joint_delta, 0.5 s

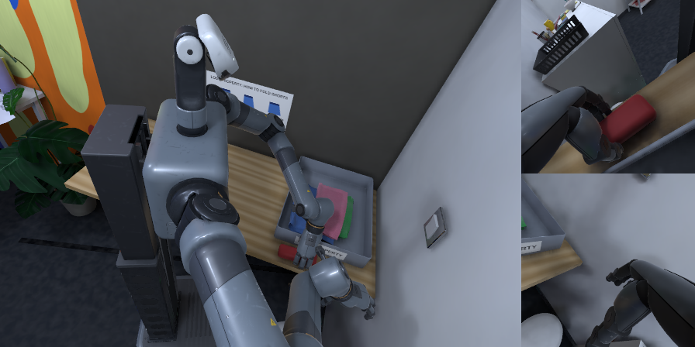R joints 70 94 -108 137 17 -49 99, 472 -256 182, 0 0 -100, 100 -8 0, 96, tips 17 -13 122, 29 102 125, 6 107 125, -18 107 121. L joints 51 35 -80 99 74 -55 -43, 431 -16 30, 9 17 -98, 36 91 19, 47, tips 17 -14 123, 26 -77 124, 6 -77 125, -15 -76 121. Torso joints 756. Base. Camera 96 -531 954, 17 71 -69, 98 -11 14

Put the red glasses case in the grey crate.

Rt500500500i501504499m500500500r501500500 L504506504513501493508485t500487498i499508499m500505499r500502500 B500500500
